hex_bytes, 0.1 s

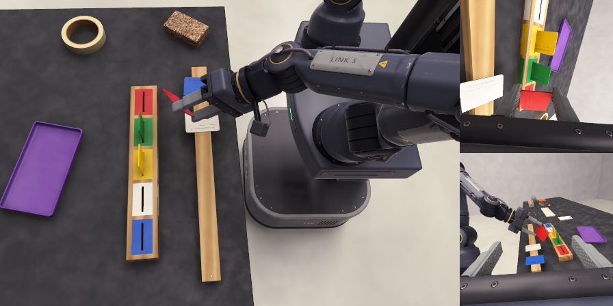R -47 538 684, -2 7 -100, -100 3 2, 110. L -42 648 359, -81 59 -9, -58 -81 -11, 49. Camera 764, 6 92 39, 100 -6 0

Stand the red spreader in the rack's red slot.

80080080080080080000079F85B8457AA809A4D9C0
